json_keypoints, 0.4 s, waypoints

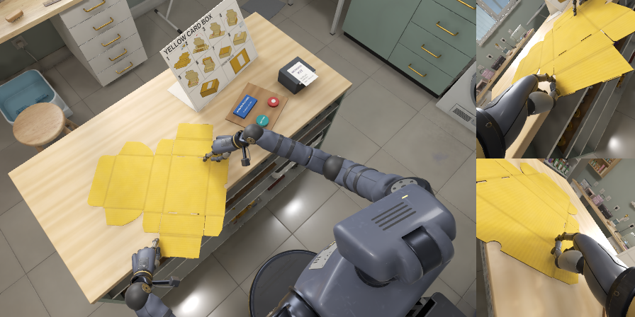R 640 -49 863, 8 8 -99, 70 70 11, 0, tips 33 78 94, 29 110 121, 6 40 64, -10 37 58, -22 37 54. L 491 374 859, 10 -5 -99, -86 50 -12, 0, tips 33 -78 95, 28 -112 121, 6 -40 64, -10 -38 59, -22 -37 55. Base. Camera 159 260 2025, 34 -28 -90, -66 -75 -1
{"right": {"points": [631.1, -58.8, 982.4, 633.3, -55.9, 862.1, 647.4, -41.9, 864.3], "thumb": [32.8, 77.9, 94.3], "index": [28.6, 110.5, 121.1], "middle": [5.5, 40.1, 63.7], "ring": [-9.6, 37.3, 58.3], "little": [-22.3, 37.1, 54.4]}, "left": {"points": [478.4, 379.9, 978.5, 482.3, 378.7, 858.2, 499.4, 368.6, 860.5], "thumb": [33.0, -78.3, 94.6], "index": [28.2, -111.6, 120.5], "middle": [5.8, -39.9, 63.6], "ring": [-10.3, -37.6, 59.1], "little": [-22.2, -37.1, 54.9]}, "base": [0.0, 0.0, 0.000]}

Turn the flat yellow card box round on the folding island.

{"right": {"points": [631.9, -58.1, 980.8, 633.4, -56.2, 860.4, 647.5, -42.2, 862.4], "thumb": [32.8, 78.5, 94.4], "index": [28.9, 109.2, 121.9], "middle": [5.5, 40.2, 63.6], "ring": [-9.6, 37.3, 58.2], "little": [-22.2, 37.1, 54.3]}, "left": {"points": [423.7, 351.3, 968.8, 426.1, 350.4, 848.5, 441.5, 337.8, 850.5], "thumb": [33.0, -78.2, 95.3], "index": [30.1, -107.2, 122.3], "middle": [5.8, -39.9, 63.5], "ring": [-10.4, -37.5, 59.1], "little": [-22.0, -37.1, 54.7]}, "base": [-0.3, 0.0, 0.000]}
